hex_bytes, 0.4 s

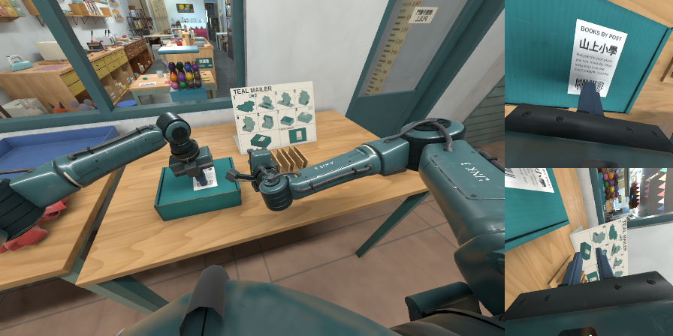R -4 329 431, -26 25 93, -6 -97 24, 26. L -161 397 386, 12 99 12, 96 -15 26, 0. Base. Head -11 41. Camera 492, 0 66 75, 100 0 0

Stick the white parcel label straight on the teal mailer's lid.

800800800800800800C3783558651A7F48117FFD16800800800800800
